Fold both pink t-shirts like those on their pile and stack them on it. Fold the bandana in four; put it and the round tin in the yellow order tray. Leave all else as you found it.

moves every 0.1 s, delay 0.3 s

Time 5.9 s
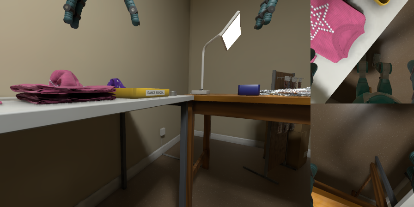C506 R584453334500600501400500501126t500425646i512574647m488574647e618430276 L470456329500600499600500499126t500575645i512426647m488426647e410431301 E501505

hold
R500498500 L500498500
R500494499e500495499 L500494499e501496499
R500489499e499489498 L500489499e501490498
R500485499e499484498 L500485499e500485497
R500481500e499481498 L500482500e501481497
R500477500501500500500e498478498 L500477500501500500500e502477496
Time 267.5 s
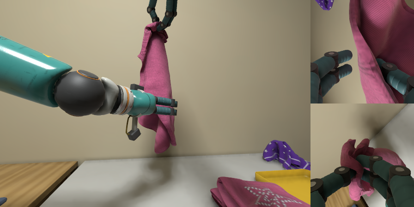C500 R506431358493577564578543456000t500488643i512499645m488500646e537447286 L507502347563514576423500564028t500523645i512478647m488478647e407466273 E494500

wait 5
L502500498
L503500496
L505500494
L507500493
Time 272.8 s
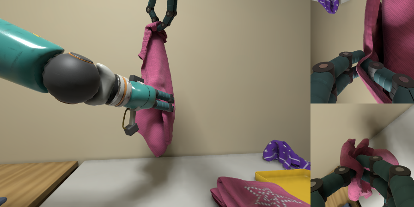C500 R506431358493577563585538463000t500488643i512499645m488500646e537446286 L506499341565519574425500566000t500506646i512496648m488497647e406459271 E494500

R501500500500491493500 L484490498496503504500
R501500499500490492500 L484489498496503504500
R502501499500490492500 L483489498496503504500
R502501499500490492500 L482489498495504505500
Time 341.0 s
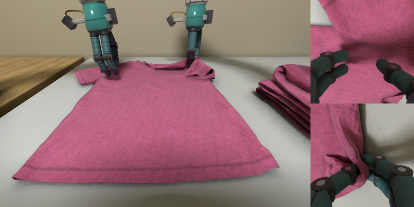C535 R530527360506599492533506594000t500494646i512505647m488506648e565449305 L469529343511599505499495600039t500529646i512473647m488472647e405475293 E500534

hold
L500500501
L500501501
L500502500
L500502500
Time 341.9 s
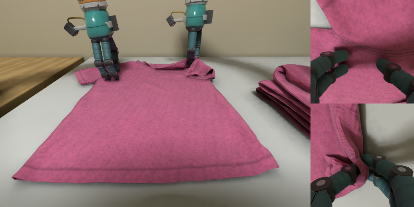C535 R530527360506599492533506594000t500494646i512505647m488506648e565449305 L469532343511599503499497600039t500529646i512473647m488472647e406477293 E500534

hold
Li500499500
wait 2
R500501501502499501500t500526483i500480489m500478488
R500501501504498501500t500505494i500500496m500498496
R501500502504498501500t500479499i500521499m500521499 L500501500
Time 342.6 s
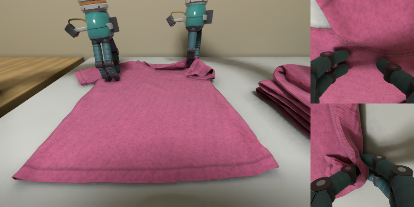C535 R530527360506599492533506594000t500494646i512505647m488506648e565449305 L469533343511599503499497600039t500529646i512473646m488472647e406477293 E500534

R501501504504497501500t500474500i500524500m500524499 Li500498501
R501501505505497501500t500469501i500529501m500529500
R501501505505498500500t500483500i500518500m500517500
R500501505505498501500i500509500
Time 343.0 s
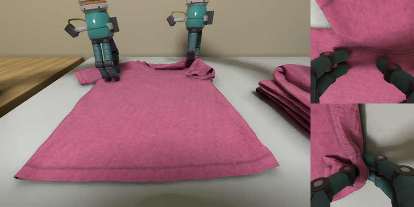C535 R530528361505600496531502595000t500492644i512508645m488509646e567448305 L469533343511599503499497600039t500529646i512473646m488472647e406477293 E500534

R499501505505497501500t500499500m500502500
R499501505505497501500 Li500498501
R498501506505498501500
R497501506504498501500
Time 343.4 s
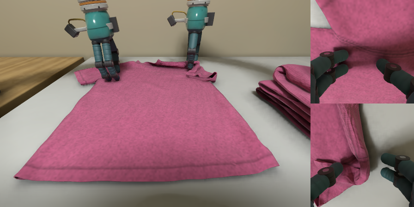C535 R530528363504600504527496596055t500463645i512535646m488535646e570447304 L469533343511599503499497600039t500529646i512472646m488472647e406477293 E500534

R495501505505497500500
R494501505505497500500
R494500506505498501500 Li500497501
R493500506505498501500
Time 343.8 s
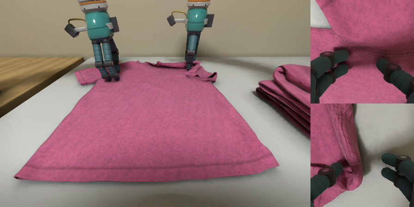C535 R529529366502599511523489597055t500463645i512535647m488535646e571447304 L469533343511599503499497600039t500529646i512473646m488472647e406477293 E500534

R492500506505497501500
R490499506505497501500
R489499506504498501500
R488499507503499501500
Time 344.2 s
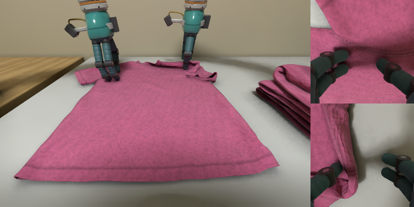C535 R526529368501598518520482596055t500463645i512535647m488535646e571446304 L469533343511599503499497600039t500529646i512472647m488472647e406477293 E500534

R488500507503500501500
R489499508
R489499508502500500500e487500501 Li500497501
R489499507502499500500
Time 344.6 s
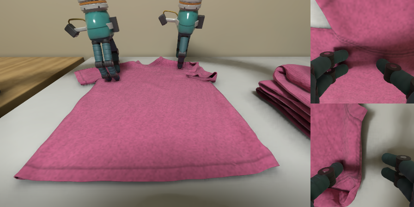C535 R522528371499597524517477596055t500463645i512535647m488535646e568447304 L469533343511599503499497600040t500529646i512472647m488472647e406477293 E500534

R488499507502499501500
R488499507502500501500
R488500507503500501500 Li500497501
R488500506503500501500
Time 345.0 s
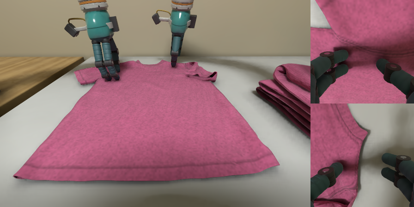C535 R517528375498596527517474595055t500463645i512535647m488535646e563447305 L469532343511599503499497600040t500529646i512472647m488472647e406477294 E500534

R489500507502500501500
R491499508502500501500
R493499508502500501500
R495499508502500501500
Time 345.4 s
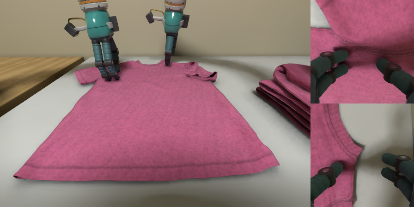C535 R511527377497595530517470594055t500463645i512535647m488535646e559449305 L469532343511599503499497600040t500529646i512472647m488472647e406477294 E500534

R497499508502500501500
R498499509503500500500
R498499510503500500500
R499499510502500501500
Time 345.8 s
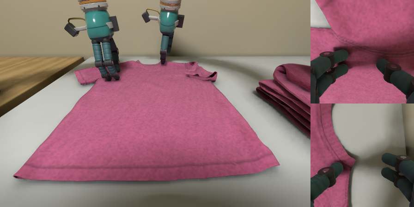C535 R508527381495594533517468593055t500463645i512535647m488535646e555451305 L469532343511599503499497600040t500529646i512472647m488472647e406477294 E500534

R500498510502500501500
R500499506
hold
hold
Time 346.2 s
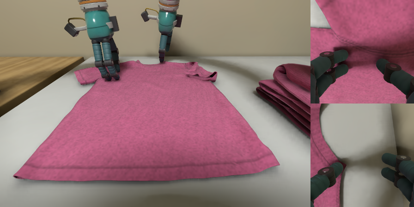C535 R507526385495593536518465592055t500463645i512535647m488535646e553453305 L469532343511599503499497600040t500529646i512472647m488472647e406477294 E500534

hold
R500498500500501500500t500497500i500503500m500503500
R500496500500503500500
R500495500500505500500t500498500i500502500
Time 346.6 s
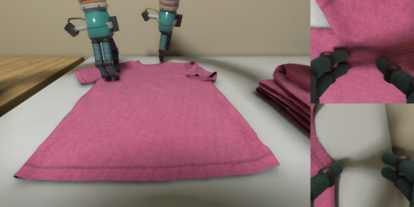C535 R507526386494593537518464592055t500463645i512535647m488535646e552454305 L469532343511599503499497600040t500529646i512472647m488472647e406477294 E500534

R500494500499505500500
R500493499499506500500
R499492498499508500500 Li500496500
R499492497500509499500
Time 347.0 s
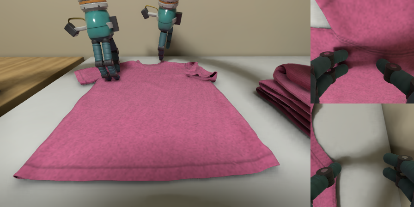C535 R507524386496593537523464591060t500461645i512538647m488538646e551453305 L469532343511599503499497600040t500529646i512472647m488472647e406477294 E500534

R500491497500509499500
R500491496499510500500e493491498 Li500497501
R500492494499512500500 Li500498501
R500493491499512500500
